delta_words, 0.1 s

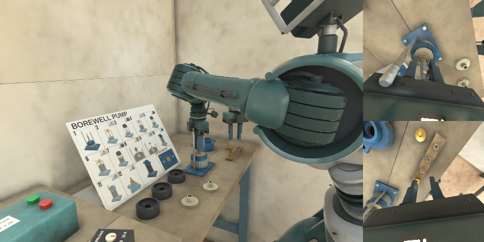R 244 311 1007, 0 100 2, 97 -1 23, 31. L 63 315 883, 0 100 1, 30 1 -95, 29. Base. Camera 410, -1 22 98, 100 3 0

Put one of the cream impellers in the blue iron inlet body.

R right 0 tipaway 0 L right 1 up 43 tipaway 0 B500500500
